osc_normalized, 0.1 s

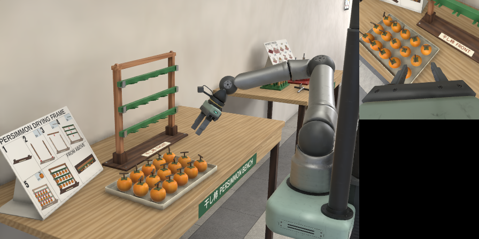R 549 -142 162, 44 39 -81, 67 -74 1, 62. Base. Camera -226 1328 714, 48 -83 -29, -86 -50 0

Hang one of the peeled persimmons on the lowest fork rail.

[-0.097, 0.024, -0.104, 0.000, 0.004, 0.085, -0.13, 0.000, 0.000, 0.000]
